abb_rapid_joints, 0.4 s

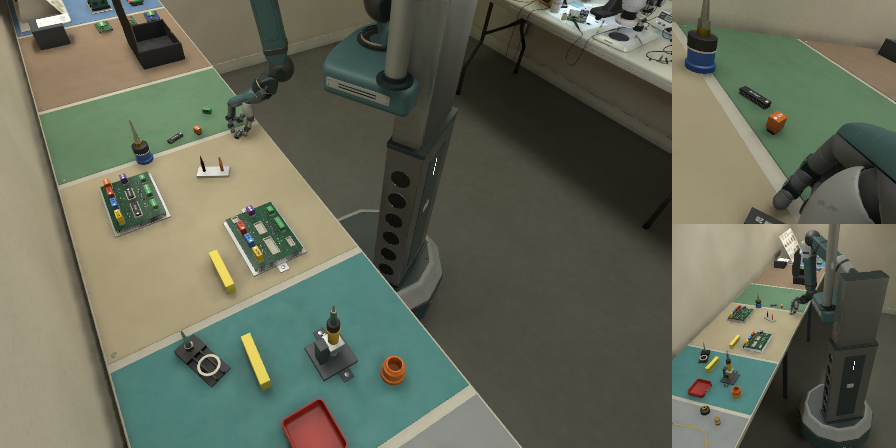R joints -34 53 135 -51 34, 394 263 18, -5 38 -92, 99 12 0, 15, tips 15 26 124, 15 67 126, 6 44 74. Torso joints 756. Base. Camera -426 1075 849, 33 -57 -75, -86 -51 1
MoveAbsJ [-33.9,53.5,134.9,-50.9,34.3], vmax, fine, tool0;
g_MoveTo 14.7;
Set_thumb [14.9,25.9,124.3];
Set_index [15.2,67.5,125.7];
Set_middle [6.4,43.6,74.0];
Set_torso [756.2];
Set_base [0.0,0.0,0.0];

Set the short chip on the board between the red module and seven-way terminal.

MoveAbsJ [-33.9,54.4,134.3,-51.1,34.3], vmax, fine, tool0;
g_MoveTo 9.1;
Set_thumb [14.9,31.1,124.2];
Set_index [15.2,61.5,125.7];
Set_middle [6.3,44.2,74.3];
